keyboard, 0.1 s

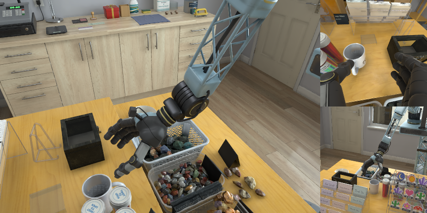R -128 527 498, -77 61 -19, -25 -1 97, 110, tips 0 -68 176, 30 65 178, 0 65 178, -30 65 178. Camera 767, 0 57 82, 100 0 0

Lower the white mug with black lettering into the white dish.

> a1 s1 q2
